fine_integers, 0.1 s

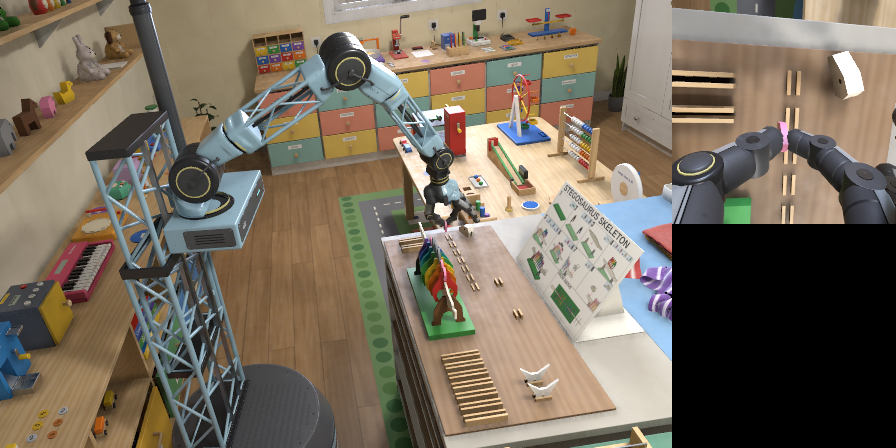R 754 305 117, 9 22 -97, 98 14 12, 0, tips 0 -12 175, 30 101 174, 0 10 177, -30 100 174. Camera 612 -1371 1071, -12 87 -48, 99 7 -12
75364,30496,11698,-19758,-23114,-3503,0,0,-1170,17499,3034,10103,17382,0,1023,17746,-3034,10039,17381

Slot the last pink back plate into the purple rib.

73925,26016,14676,-19712,-23097,-3402,0,0,1489,15900,3034,9813,17559,0,-3275,14865,-3034,9539,17581
